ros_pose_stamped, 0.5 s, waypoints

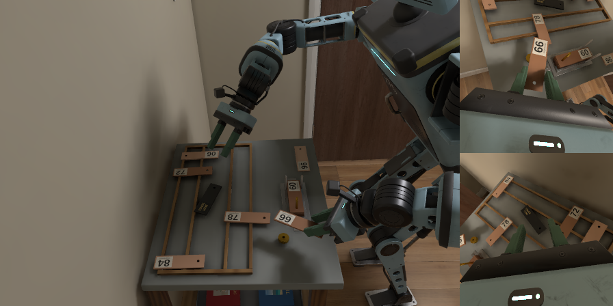R 645 117 127, 56 49 -67, 64 -76 -2, 46. L 440 376 79, 59 -42 -70, -58 -82 0, 35. Base. Camera 607 932 754, 1 -78 -62, -99 6 -9
right_pose: {position: {x: 0.6453, y: 0.1165, z: 0.1272}, orientation: {x: -0.860, y: -0.310, z: -0.379, w: 0.146}}
right_gripper: {position: 0.0457}
left_pose: {position: {x: 0.4395, y: 0.3760, z: 0.0789}, orientation: {x: 0.877, y: -0.279, z: 0.372, w: 0.118}}
left_gripper: {position: 0.0347}
base: {forward: 0.0000, left: 0.0000, turn_left: 0.000}

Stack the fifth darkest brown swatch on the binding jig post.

right_pose: {position: {x: 0.6454, y: 0.1166, z: 0.1271}, orientation: {x: -0.860, y: -0.310, z: -0.379, w: 0.146}}
left_pose: {position: {x: 0.4258, y: 0.3421, z: 0.1027}, orientation: {x: 0.756, y: -0.524, z: 0.321, w: 0.225}}
left_gripper: {position: 0.0000}
